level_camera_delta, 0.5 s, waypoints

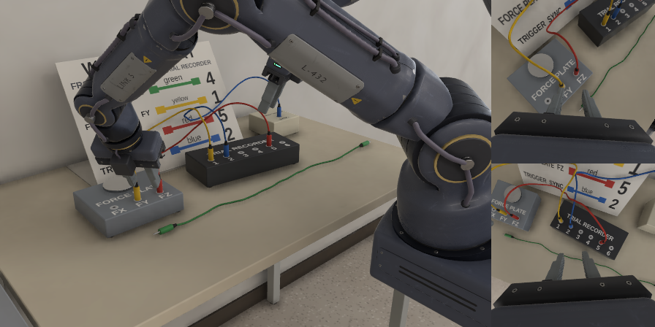R 45 300 996, -35 92 16, 41 0 91, 34. L -193 389 815, 9 86 51, 98 0 -18, 34. Base. Camera 488, 0 40 92, 100 1 0

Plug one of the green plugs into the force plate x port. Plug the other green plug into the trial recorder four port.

R600482553489454451500 L531490494448536519500 B500500500
